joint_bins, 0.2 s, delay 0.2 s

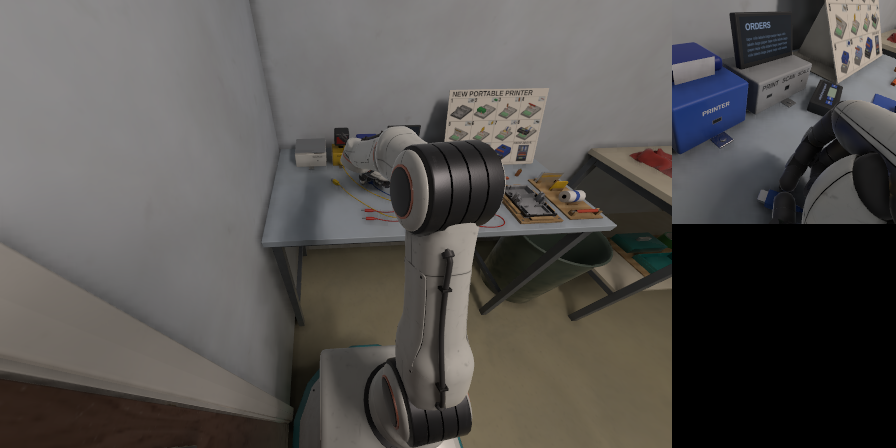R joints -6 21 99 -68 46 108, 769 -29 7, 39 10 -91, 39 -92 7, 0, tips 25 55 152, 27 80 155, 9 62 98, -14 57 88, -30 57 79. Torso joints 346. Base. Camera 21 152 562, 68 -4 -73, -5 -100 0

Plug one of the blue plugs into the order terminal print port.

133 130 121 153 129 106 18 128 128 129 127 127 128 128 128 128 128 128 128 129 128 129 128 128 128 128
